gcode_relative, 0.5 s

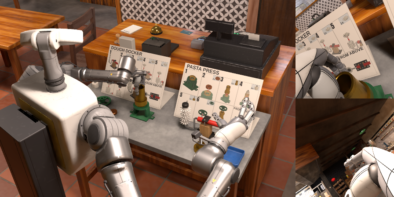R 452 -436 448, 79 62 2, 55 -72 43, 104, tips 9 -10 133, 25 112 135, 7 113 135, -11 113 131. L 635 219 173, 0 -2 -100, -87 -49 1, 55, tips 13 -15 134, 26 -86 135, 7 -86 135, -11 -43 72. Base. Camera -428 -936 1174, 58 59 -56, 69 -72 -6

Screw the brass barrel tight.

T1 G91 G1 X-0.3 Y0.1 Z0.2
T2 G91 G1 X-0.3 Y-0.7 Z0.3 A0.0 B-0.1 C5.0 S33.5
T2 M100 (thumb) 0.5 -10.9 -1.6
T2 M100 (index) -0.5 5.2 -1.1
T2 M100 (middle) -0.8 5.8 -1.7
T2 M100 (ring) 0.0 0.0 -3.1
